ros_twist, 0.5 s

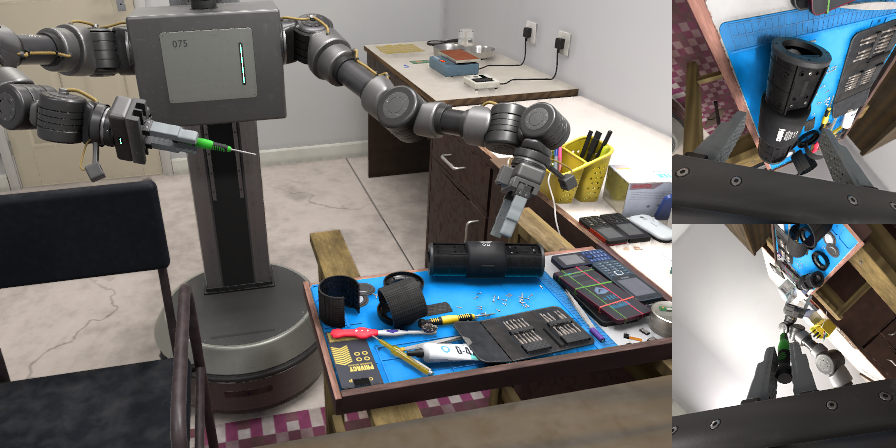R 652 -31 289, 19 96 -22, -52 -10 -85, 16. L 708 512 86, 35 -48 -81, 84 -22 49, 86. Camera 1620 47 611, -88 15 -46, 18 98 -3

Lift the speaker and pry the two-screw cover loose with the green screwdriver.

right_twist: {linear: {x: 0.000, y: 0.000, z: 0.000}, angular: {x: 0.00, y: 0.00, z: 0.00}}
right_gripper: {position: 0.000}
left_twist: {linear: {x: 0.000, y: 0.000, z: 0.000}, angular: {x: 0.00, y: 0.00, z: 0.00}}
left_gripper: {position: 0.086}
